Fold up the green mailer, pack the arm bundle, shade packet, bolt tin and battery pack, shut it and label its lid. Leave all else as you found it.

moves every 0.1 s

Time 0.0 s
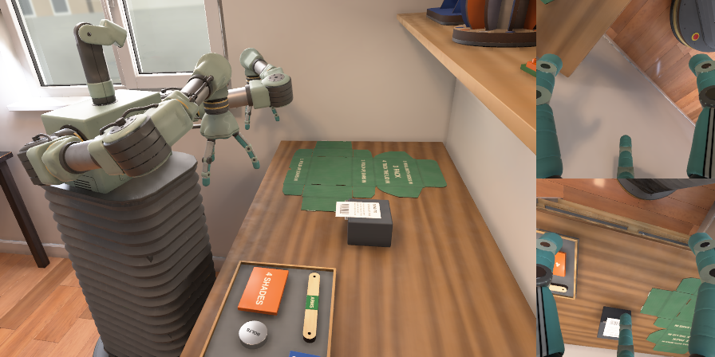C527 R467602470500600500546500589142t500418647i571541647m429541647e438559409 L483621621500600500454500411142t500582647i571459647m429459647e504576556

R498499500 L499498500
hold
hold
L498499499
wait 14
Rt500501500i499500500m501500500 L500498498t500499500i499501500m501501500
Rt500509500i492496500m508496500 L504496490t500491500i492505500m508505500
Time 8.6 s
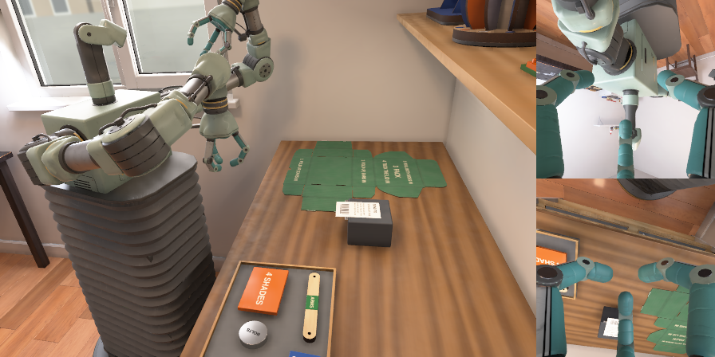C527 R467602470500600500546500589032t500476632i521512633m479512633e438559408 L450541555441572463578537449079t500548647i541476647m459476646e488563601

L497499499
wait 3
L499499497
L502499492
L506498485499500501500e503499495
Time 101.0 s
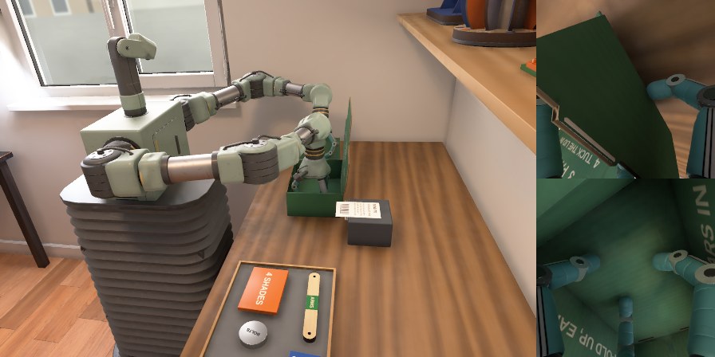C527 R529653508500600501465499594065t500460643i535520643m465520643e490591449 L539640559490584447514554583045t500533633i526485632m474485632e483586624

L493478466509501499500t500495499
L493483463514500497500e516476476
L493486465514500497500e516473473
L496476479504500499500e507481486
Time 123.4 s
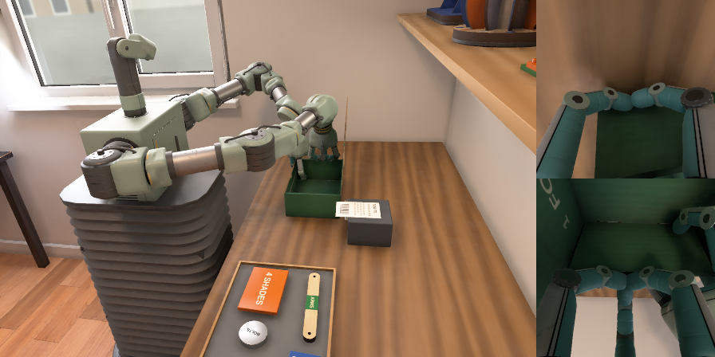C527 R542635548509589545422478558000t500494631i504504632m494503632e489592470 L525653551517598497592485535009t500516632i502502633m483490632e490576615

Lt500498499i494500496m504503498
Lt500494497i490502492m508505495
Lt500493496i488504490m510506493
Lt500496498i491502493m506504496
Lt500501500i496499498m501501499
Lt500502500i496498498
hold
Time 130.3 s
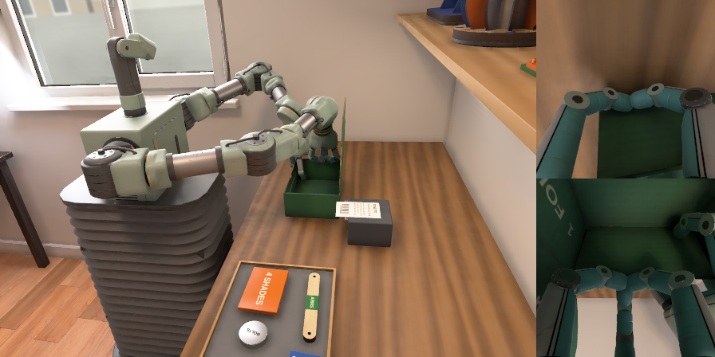C527 R542636546510589545424477561000t500494631i503504631m493503631e489593468 L525653551517598497592485535009t500515631i501502632m483490632e490576615

hold
Li496499498m502501499
Lt500496498i492501494m506504496
Lt500493496i488503490m510506493
Li489503491m509506494
Lt500499500i494500496m503502498
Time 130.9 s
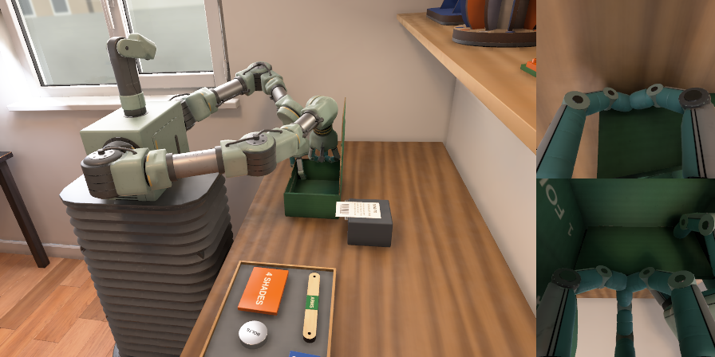C527 R542636546510589545424477561000t500494631i503504631m493503631e489593468 L525653551517598497592485535007t500513630i501502632m483490632e490576615

Lt500502501i497498499m501500500
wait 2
Li496499498m502501499
Lt500496498i492501494m506504496
Lt500493496i488503490m510506493
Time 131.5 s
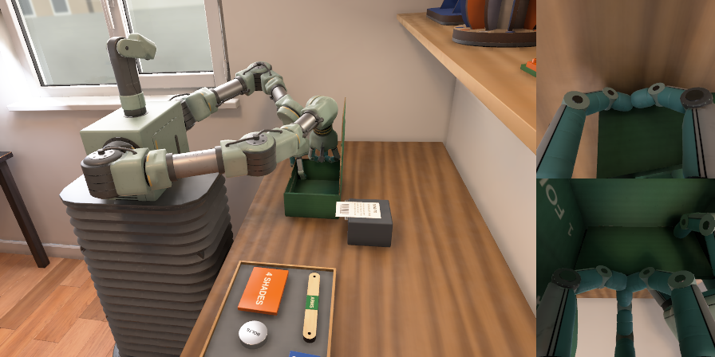C527 R542636546510589545424477561000t500494631i503504631m493503631e489593468 L525653551517598497592485535008t500514631i501502632m483490632e490576615

Li489503491m509506494
Lt500500499i494500496m503502498
Lt500502501i497498499m501501500
Lt500502501
Li497498498
hold
Lt500497498i492501494m506503496
Lt500493496i489503491m510506494
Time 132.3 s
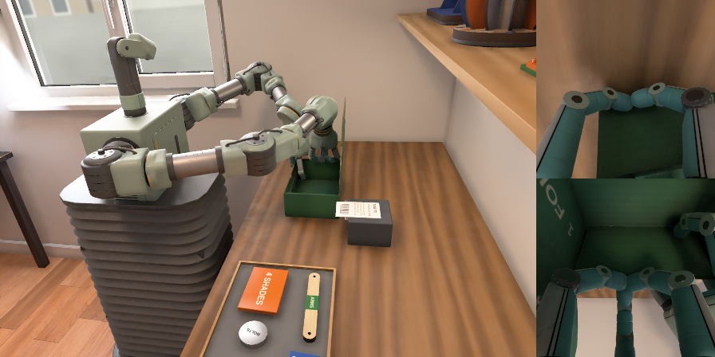C527 R542636546510589545424477561000t500494631i503504631m493503631e489593468 L525653551517598497592485535009t500515631i502501632m483490632e490576615

Li488504490
Lt500497499i492502494m506504497
Lt500502501i496498498m501500499
Lm501500500
hold
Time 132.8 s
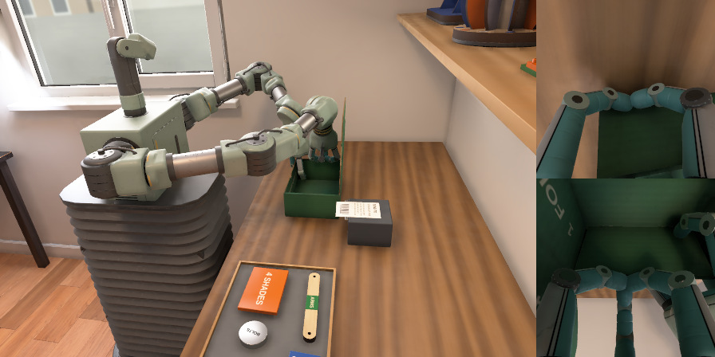C527 R542636546510589545424477561000t500494631i503504631m493503631e489593468 L525653551517598497592485535009t500515631i502501632m483490632e490576615

hold
Lt500497498i492501494m506504496
Lt500494496i489503491m510506494
Lt500493497i488504491m510506494
Lt500499500i494500496m504502498
Lt500502501i497498498m501501499
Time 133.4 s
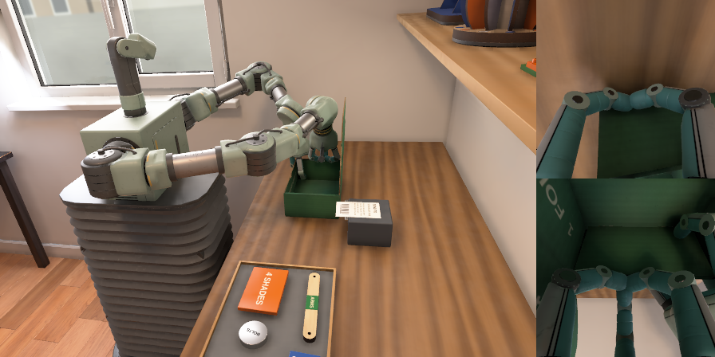C527 R542636546510589545424477561000t500494631i503504631m493503631e489593468 L525653551517598497592485535008t500514631i501502632m483490632e490576615

hold
Lm501501499
Li496499498
L500499500t500496498i492501495m506503497
Lt500493496i488503491m510506494
Li488504491
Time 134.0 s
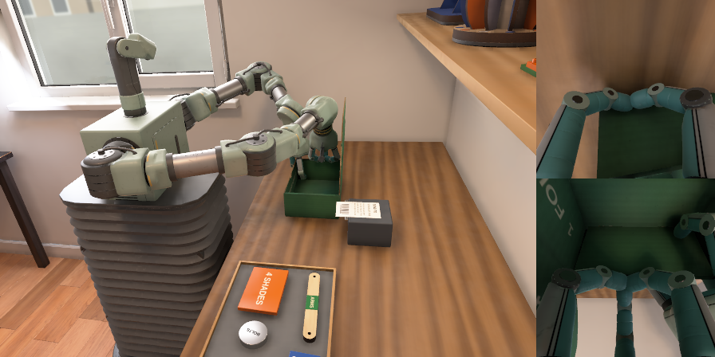C527 R542636546510589545424477561000t500494631i503504631m493503631e489593468 L525653551517598497593485535007t500514630i501502632m483490632e490576615

Lt500499500i494500496m504503498
Lt500502501i497499498m501501499
Li497498498
hold
Lm502501499
Lt500497498i492501495m506504497
Lt500494496i489504491m510506494
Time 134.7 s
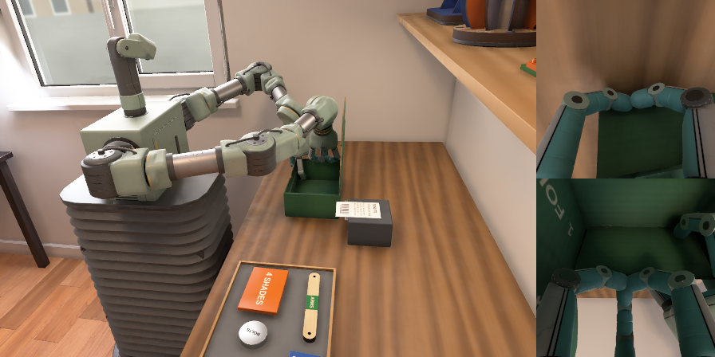C527 R542636546510589545424477561000t500494631i503504631m493503631e489593468 L525653551517598497592485535008t500514631i501501632m483490632e489576615

Lt500493497i488504491
R499518499 Lt500495497i490503491
R499513499 Lt500503500i501497497m504502497
R499508499 Lt500513503i517487500m496498500
R499501499 Lt500518503i521485501m491495501
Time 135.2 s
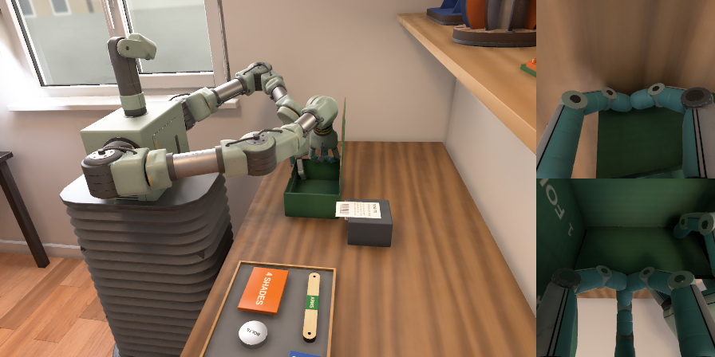C527 R542636546510589545424477561000t500494631i503504631m493502632e489593468 L525653551517598497593485535011t500517631i504499631m483489631e490576615

R498493498499502501500m525487478 Lt500515503i525483502m490495502
R496481495497507502500i479486478 Li515491501m493496501
R492469489496513504500t500516487i479486477m525488477 L498499498500501500500t500502500
R486463480494517505500t500516486 L499499496500503500500i502499500m499500500
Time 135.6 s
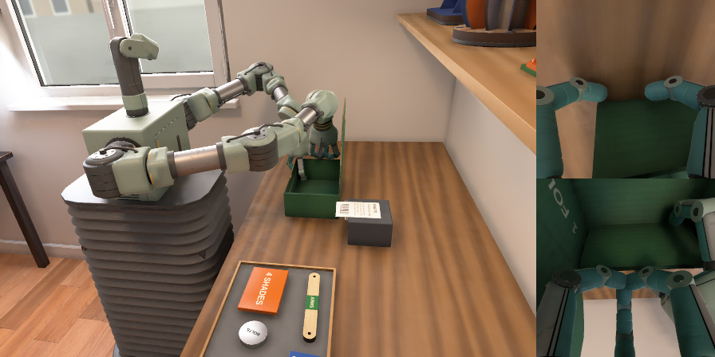C527 R541631544510591541430477568000t500494632i503503632m493502633e489588467 L526653551517599497593485535045t500531633i526484633m474485633e489576615

R482464472494518505500 L500499494500505500500t500499499
R479468466494518506500 Lt500499499i500501500
R478473463494518506500 L501498497
R478477463494518506500 L500496499
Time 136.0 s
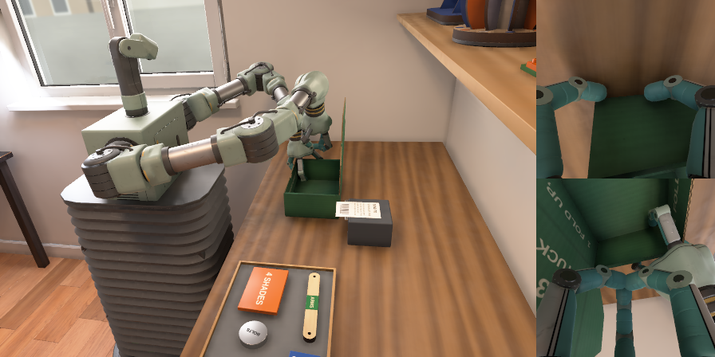C527 R535619533513594531449479583000t500494632i503503632m493502633e489579457 L526653550517599496594485531045t500531632i527485633m473485633e490576614

R480481465494518506500t500513488i482488480m522489480 L499492500
R482484470494518507500t500509492i487490486m517492486 L498485501
R486488477494516506500t500505495i492493491m512494491 L498476501
R491493487496510504500t500501498i497496496m506498496 L499464501
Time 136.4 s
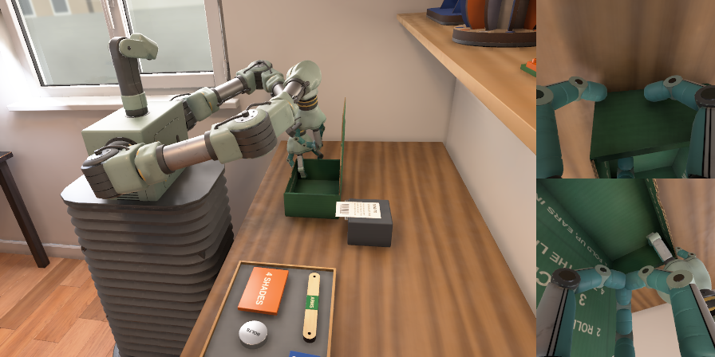C527 R529614521512597521470483594000t500492632i504503632m493501633e487572449 L526649550517599496594485531045t500530632i527485633m473485633e489573615

Rt500500499i500498498m503499498 L500455501
L501451504
Rt500501499 L501456507
L500472506
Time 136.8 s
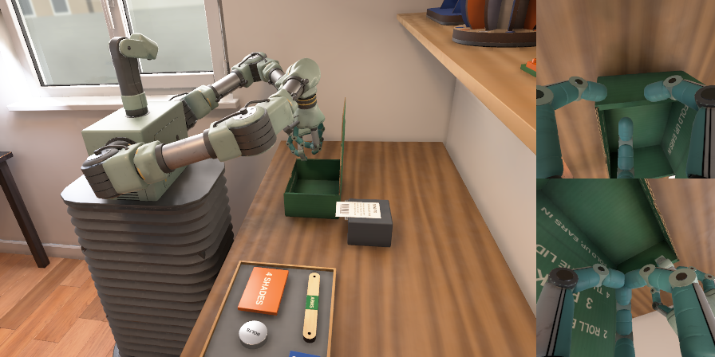C527 R529613520511598519474484595000t500491632i506503633m493501633e487571449 L527633551517599496594485531045t500530632i527485633m473485633e485566616

hold
R499499499
L499499499
hold
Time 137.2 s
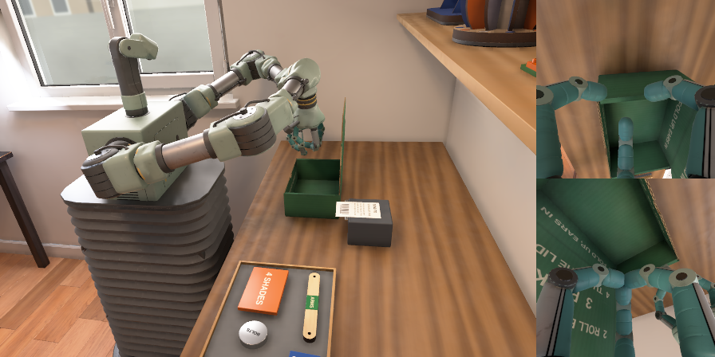C527 R529613520511598519474484595000t500490632i506503632m493501633e487571449 L527630552517599496594485531045t500530632i527485633m473485633e484565617

hold
hold
R497498499 L498498499
hold
R497498499 L498498499
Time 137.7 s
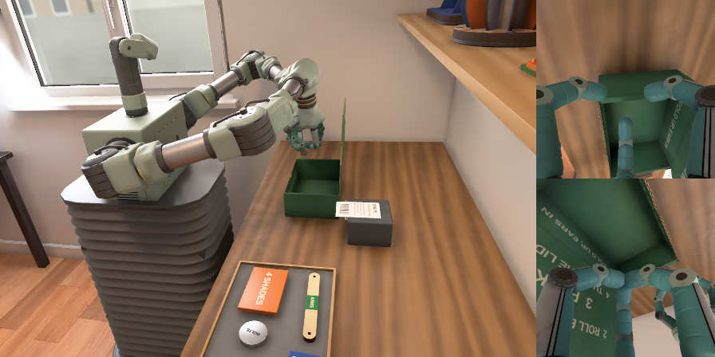C527 R528613520511598519474484595000t500490632i506503632m493501633e487571449 L527630552517599496594485531045t500530632i527485633m473485633e484565616

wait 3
Lt500500501i500500501m500500501
Lt500508507i507496507m493496507
Lt500520513i522487514m478487514
Lt500539514i536479514m464479514
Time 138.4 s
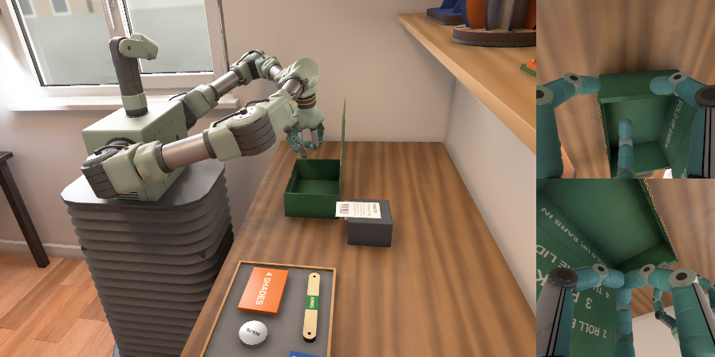C527 R528613520511598519474484595000t500490632i506503632m493501633e487571449 L526630552517599496594485531073t500543642i539477643m461478643e484565616

Lt500542508i533481508m467481508
Lt500531501
Lt500516498i512493498m488493498
hold
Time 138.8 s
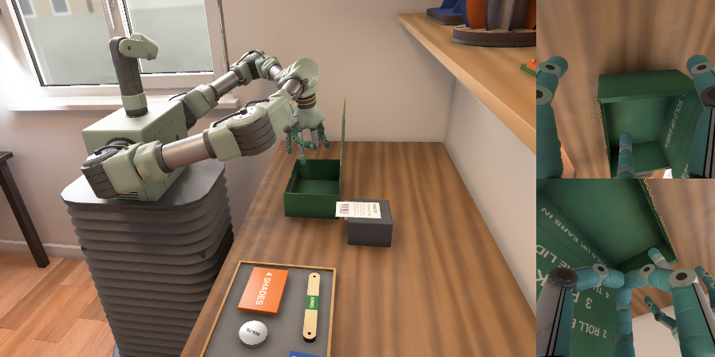C527 R528613520511598519474484595000t500490632i506503632m493501633e487571449 L526630552517599496594485531142t500581647i568461648m432461648e484565616

hold
hold
Rt500501500i499498499m502499498
Rt500492507i509504507m494504505
Rt500468517i531517518m470518518
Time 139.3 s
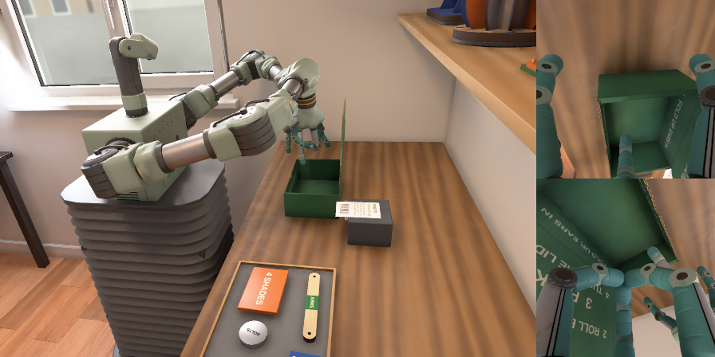C527 R528613520511598519474484595007t500487636i510504636m490503635e487571449 L526630552517599496594485531142t500582647i570459647m430460647e484565616

Rt500442517i555532517m448530518
Rt500442508i556533507m444533508
Rt500460499i537522498m464522498
Rt500478495i520512494m479514494
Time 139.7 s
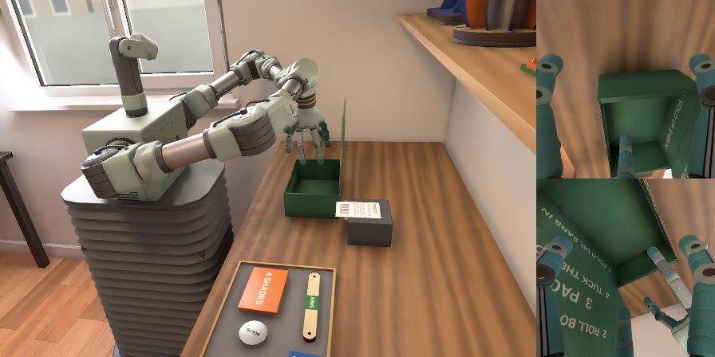C527 R528613520511598519474484595135t500424649i566537649m435536649e487571449 L526630552517599496594485531142t500582647i570459647m430460647e484565616

hold
Ri504503498
hold
R498498498t500504500i497499500m503499499 L499497499t500496500i498501500m502501500
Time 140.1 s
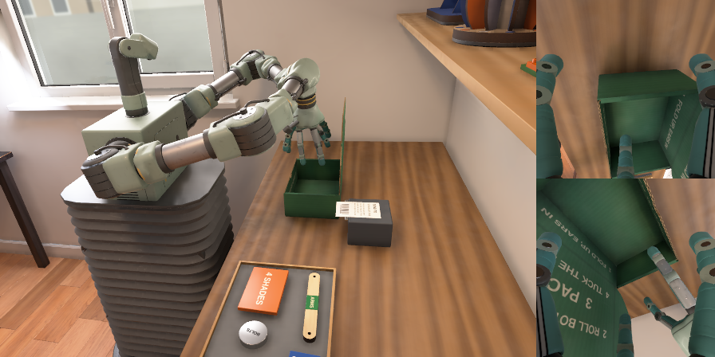C527 R528613520511598519474484595142t500417646i572541646m428541647e487571449 L526630552517599496594485531142t500582647i570459647m430460647e484565616

R494496486500504501500t500514500i490494500m511494500 L501487502495496501500t500488500i490506500m510505500
R489493471499508501500i489494500 L504475505488492503500t500488500m510505500e488501515
R484492455499510502500t500510500i490495500m509495500 L510465513483489505500t500490499i491505499m509505499
R480494446498511502500t500506500i490495500m509495500 L516460520481489505500t500493499i491505499m508505499
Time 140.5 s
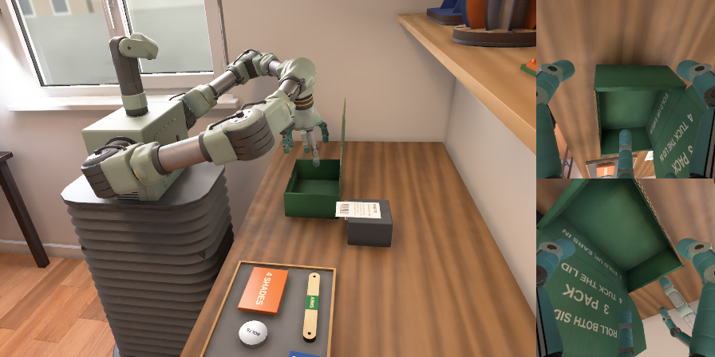C527 R525611509511598517483485597121t500432647i559534647m440534647e486570440 L529621555514598483591494541121t500569646i559466647m441466647e481565621

R478496441499511502500t500505500i490495500m509495500 L522460526481489505500t500494500i491505500m509506500
R478498441499511503500t500505500i490494500m509495500 L526464530482488505500t500495500i490506500m510506500
R478498440499511503500t500505500i491494500m509495500 L526469530482488506500t500494500i489506500m511506500
R478499440498511503500t500507500i490494500m509495500 L523475528482488506500t500493500i490506500m510506500
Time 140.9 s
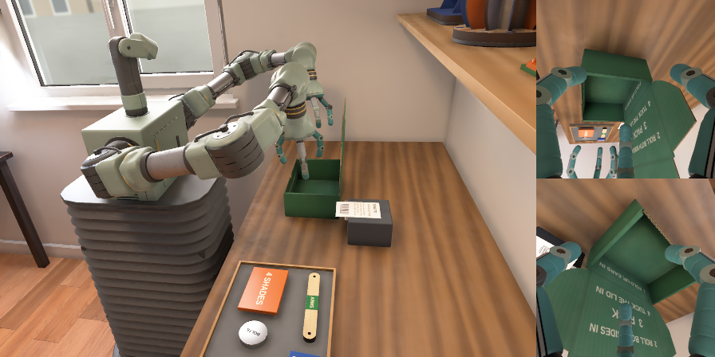C527 R518611487511598515498486599100t500438647i548527647m451528647e480570420 L538609565511592462584512553098t500561646i547473647m453473647e475568627

R478499440498511503500t500508500i490494500m509495500e477504454 L519481523482489505500t500492500i490506500m510506500
R478500441498511503500t500508500i491495500m510495500e475505456 L515486518482489505500t500492500i491505500m510506500
R478500440498511503500t500508500i496498500m504498500e472506456 L511489514481488505500t500491500i496502500m504502500
R478500440498511502500t500508500i497498500m504498500e469504458 L509491511482488505500t500491500i496502500m504502500
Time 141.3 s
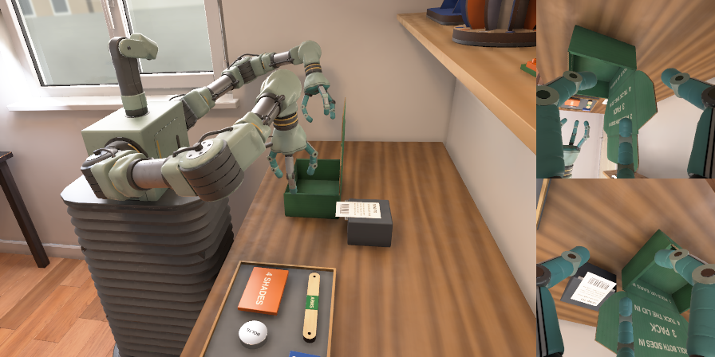C527 R511611465509599511512488599080t500448647i539522647m459523647e471571403 L544604571513581443574530560077t500551646i539478647m462478647e473572630

R479500440498511502500t500508500m503498500e466503459 L505494507487492503500t500490500
R478501440499511502500t500501500i495497499m506497499 Lt500495500i491505499m509505499
R479501440499511503500t500510498i484491496m517490496 L499498500i499501500m501501500
R478502440499511503500t500502499i497499499m503498499 Lt500495500i493504499m507504499
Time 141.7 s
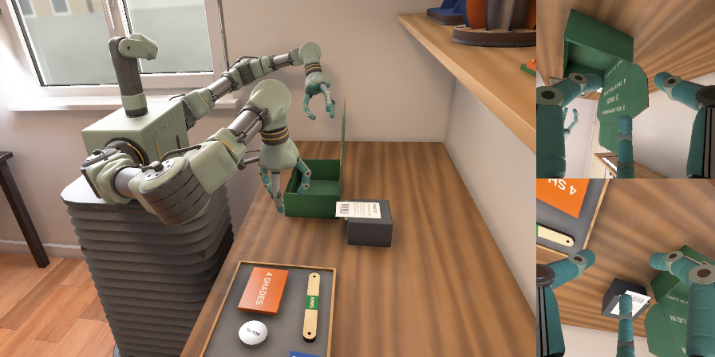C527 R504612443508599508526490596060t500456646i530517645m469518645e458573387 L545603573514576437571537561065t500544646i534480646m466481646e471575632

R479503441498511503500t500503500i504503501m496502501 Lt500498500i503498500m497498500
R478503441498511502500i509505502
R479504441498511502500m495503501
R479504440498511502500i502501500
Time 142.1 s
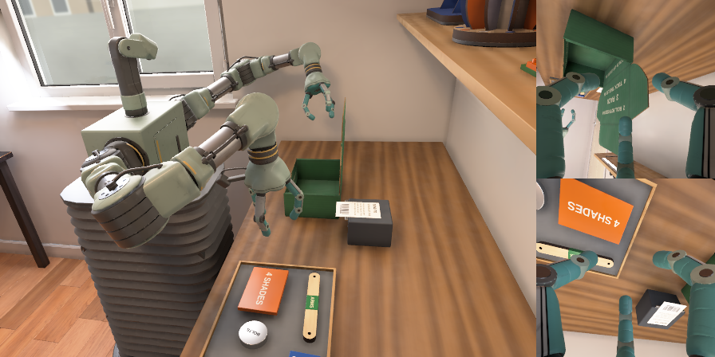C527 R497613422506600506539492592070t500457647i537521647m463521647e443574376 L545603573514577437571536561067t500542646i536479646m464479646e471575632

R479506441498511503500
R479507441498511503500
R479508442498511502500
R479510442498511502500
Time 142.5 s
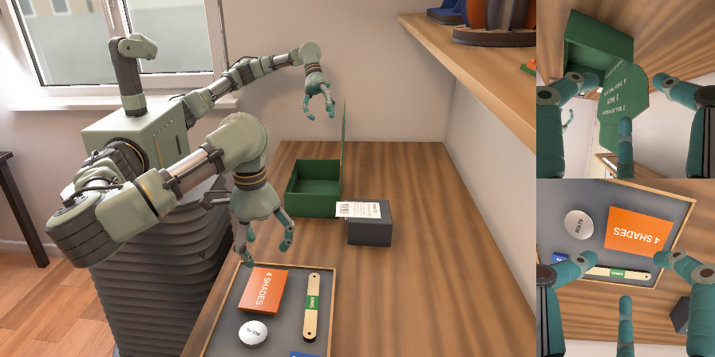C527 R490616400504600503552495585071t500457647i538522647m463521647e428577369 L545603573514577437571536561068t500542646i536479646m464479646e471575632

R480513445498511502500
R482515450499512502500
R486518461498512502500
R490519473498511503500
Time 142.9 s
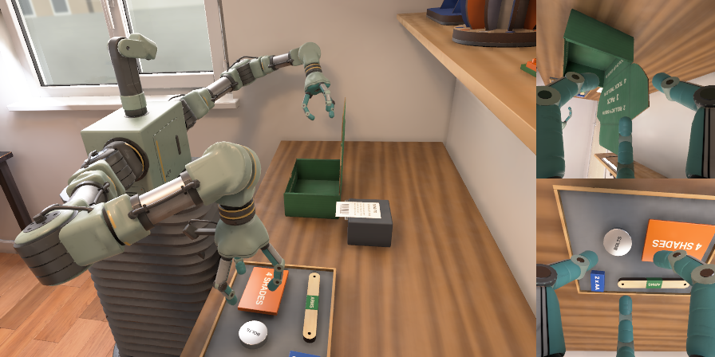C527 R484623383502600501564498577071t500457647i538522647m463521647e418581365 L545603573514577437571536561068t500542646i536479646m464479646e471575632

R494513486498507502500
R497506495
hold
R499499501
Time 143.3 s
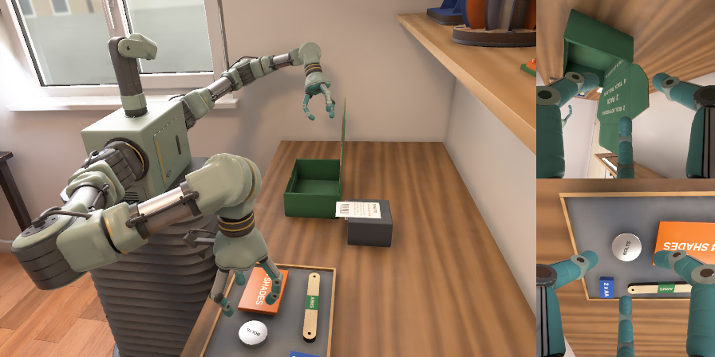C527 R483625380500600500567500574071t500457647i538522647m463521647e416582365 L545603573514577437571536561068t500542646i536479646m464479646e472575632

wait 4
R500499501
hold
R500499501
hold
hold
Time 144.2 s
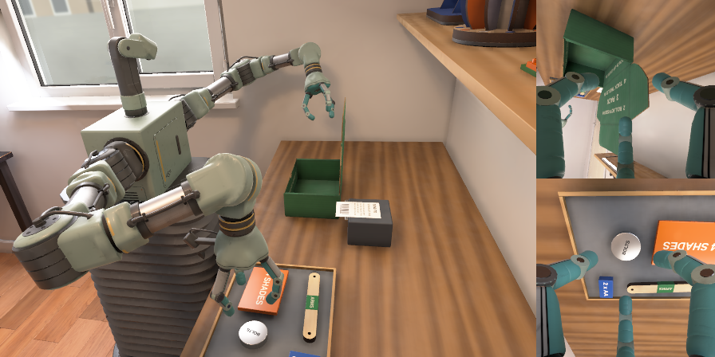C527 R484625381500600500567500574071t500457647i538522647m463521647e417582365 L545603573514577437571536561068t500542646i536479646m464479646e471575632

R500514500
R501530500
R500544500501501500500
R500546500
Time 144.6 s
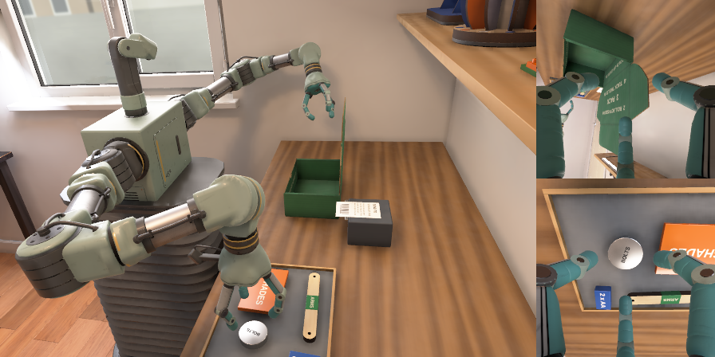C527 R484637381500600500568500574071t500457647i538522647m463521647e416586364 L545603573514577437571536561068t500542646i536479646m464479646e471575632

R499540501
R499532501
R499522500
R499516500
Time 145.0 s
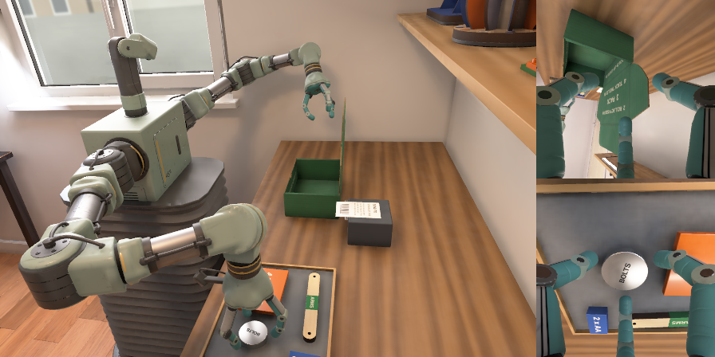C527 R484648381500600500568500574071t500457647i538522647m463521647e416591364 L545603573514577437571536561068t500542646i536479646m464479646e471575632

R499509500
hold
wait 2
Rt500504500i496498500m504498500
Rt500505500m505497500
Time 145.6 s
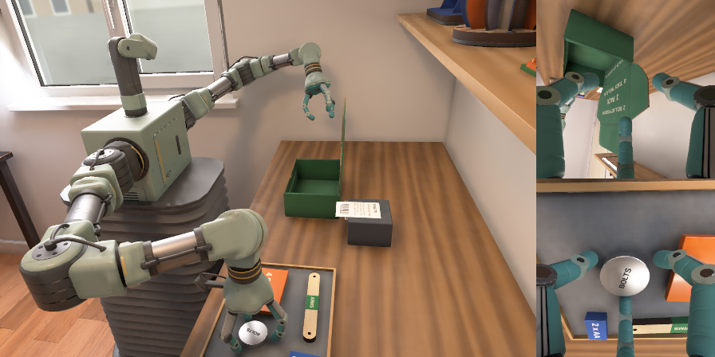C527 R484650381500600500568500573070t500457647i537521647m463521647e415592364 L545603573514577437571536561068t500542646i536479646m464479646e471575632

Rt500505500i496498500
Rt500505500i496497500m505497500
Rt500505500i496497500m505497500
Rt500505500i496497500m505497500
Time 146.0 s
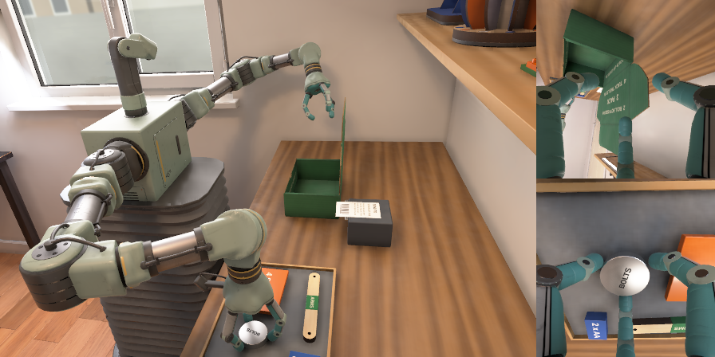C527 R484650381500600500568500573057t500464647i532518647m469518647e415592364 L545603573514577437571536561068t500542646i536479646m464479646e471575632

Rt500505500i495498500m505497500
Rt500499500i495498500m500500499
Rt500508498i490495497m511493496
Rt500517494i481488492m521487491
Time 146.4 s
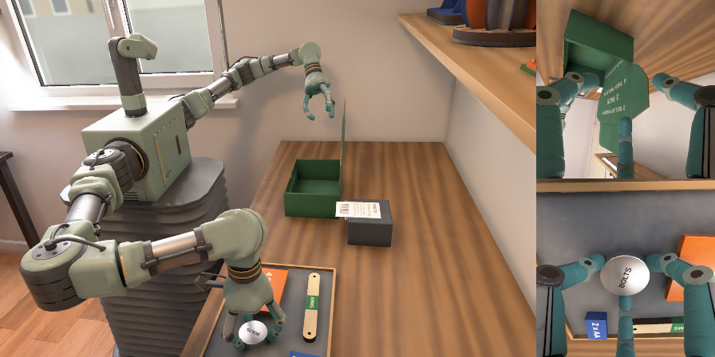C527 R484650381500600500568500573052t500465647i529517647m470517647e415592364 L545603573514577437571536561068t500542646i536479646m464479646e471575632

R499497500t500524491i474484487m530483486
R499490500m528484486
R499480500
R499468501e503487501
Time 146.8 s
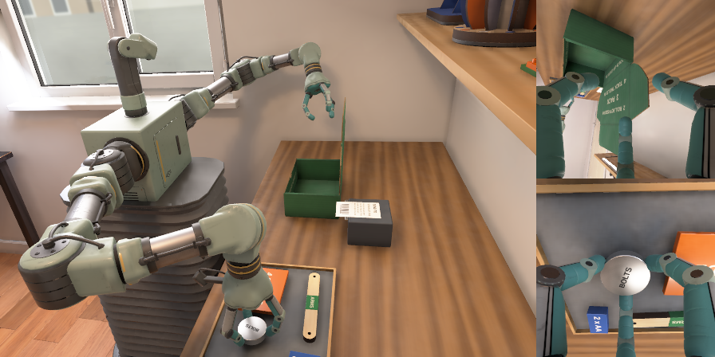C527 R484646381500600500568499573050t500466646i529516646m472517646e415591364 L545603573514577437571536561068t500542646i536479646m464479646e471575632

R500458502e506483502
R502450508e509479503
R504447517e515478505
R509455532e525478508
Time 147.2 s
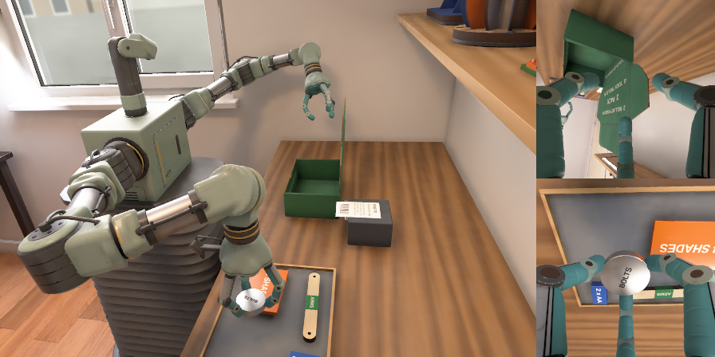C527 R485629384501600500568499573050t500466646i529516646m472517646e418584365 L545603573514577437571536561068t500542646i536479646m464479646e471575632

R514468547
R517482557m526483487
R519489560
R518494561
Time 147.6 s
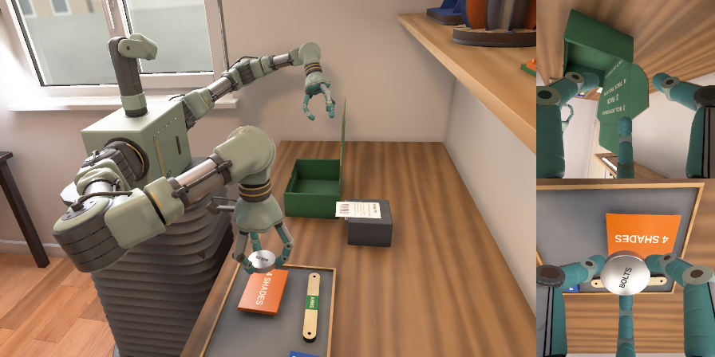C527 R492622405500600500568500574050t500466646i529516646m472517646e430579369 L545603573514577437571536561068t500542646i536479646m464479646e472575632

R518495561
R518496561
R518497561
R518498561
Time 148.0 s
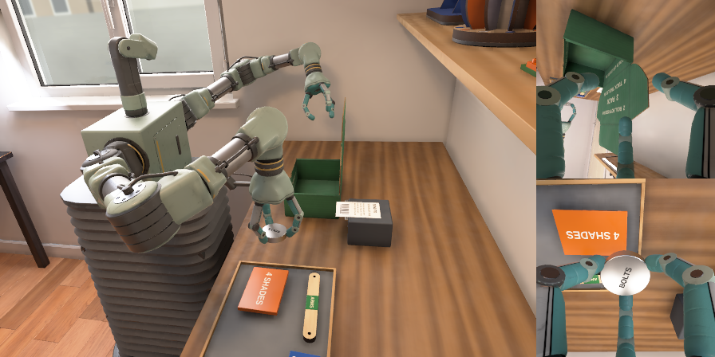C527 R498621427500600500568500573050t500466646i529516646m472517646e447578378 L545603573514577437571536561068t500542646i536479646m464479646e471575632

R518498561
R518498561
R518499561
R518499561
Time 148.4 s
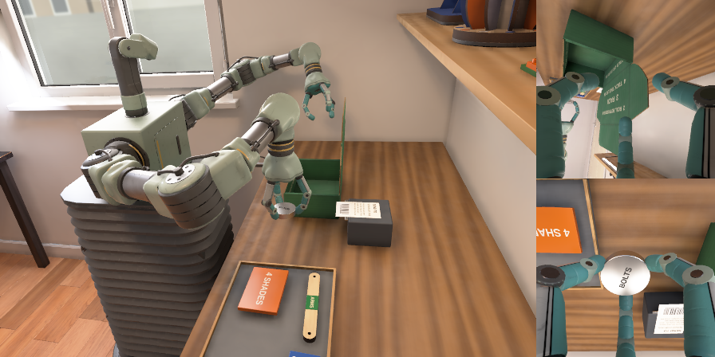C527 R505621450500600500568500573050t500466646i529516646m472517646e463577391 L545603573514577437571536561068t500542646i536479646m464479646e471575632

R519499560
R518499560
R518499560m526482487
R518499560
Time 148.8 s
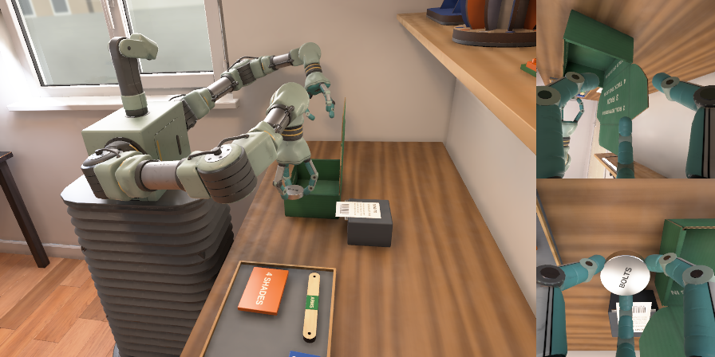C527 R511621472500600500568500573050t500466646i529516646m472516646e477577409 L545603573514577437571536561068t500542646i536479646m464479646e471575632

R518499560
R518499560
R518500560
R518501560
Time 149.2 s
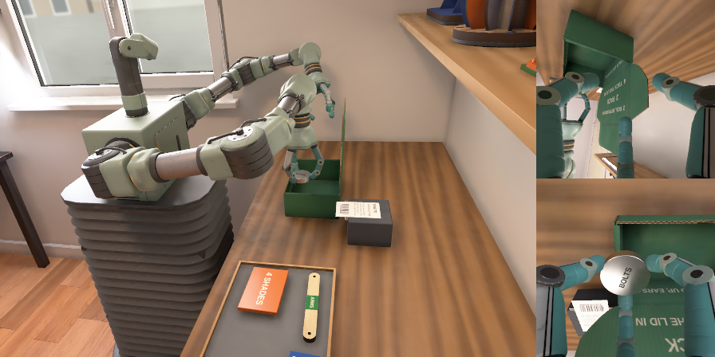C527 R518622495500600500568500573050t500466646i529516646m472516646e485576430 L545603573514577437571536561068t500542646i536479646m464479646e471575632

R518502560
R518504560
R517507559
R516517554
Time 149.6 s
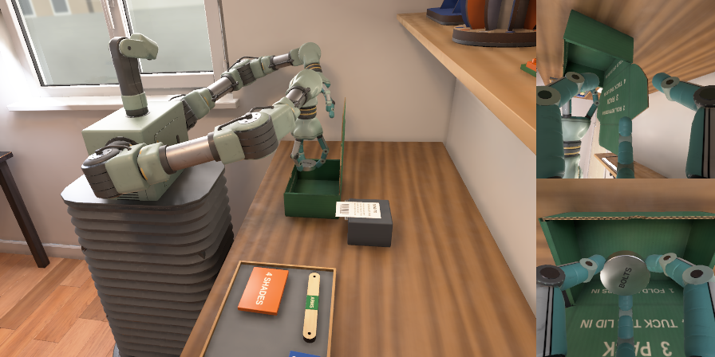C527 R525624517500600500568500573050t500466646i529516646m472516646e488576454 L545603573514577437571536561068t500542646i536479646m464479646e471575632

R514528546
R509540531
R504546516
R501544505
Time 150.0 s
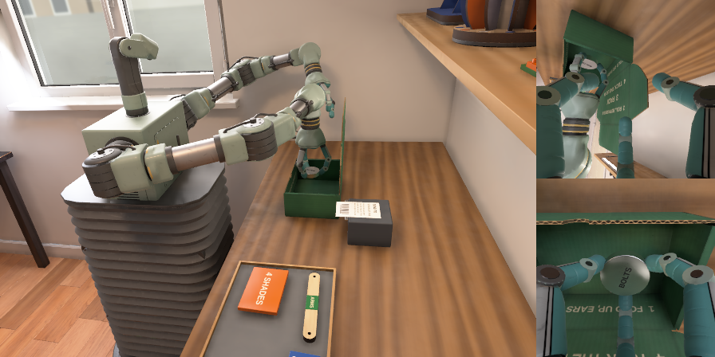C527 R528639528500600500568500574050t500466646i529516646m472516646e488584469 L545603573514577437571536561068t500542646i536479646m464479646e471575632

R499536500
R498525499
R498518499
R498512499
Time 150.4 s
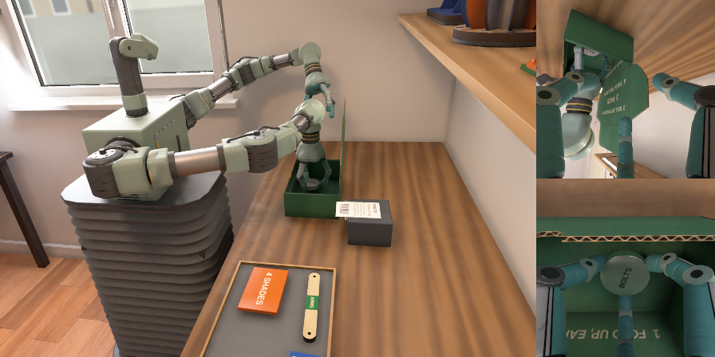C527 R528649528500600500568500574050t500466646i529516646m472516646e489592469 L545603573514577437571536561068t500542646i536479646m464479646e471575632

R499509499
Ri475484487m525482487
hold
R498499499500499500500
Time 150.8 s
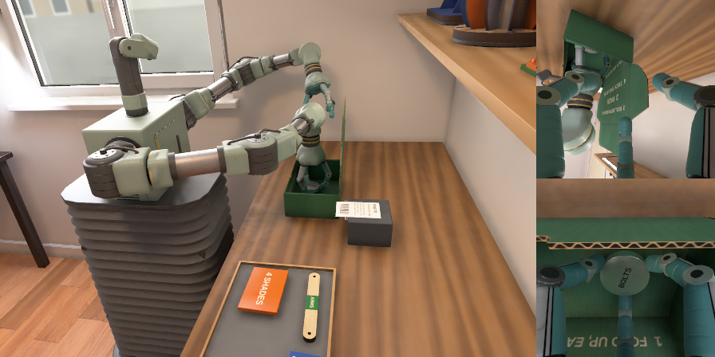C527 R528651528500600500568500574050t500466646i528516646m471516646e489594469 L545603573514577437571536561068t500542646i536479646m464479646e471575632

hold
hold
Rt500517494i481488492m520486492
Rt500506498i493496498m507495498
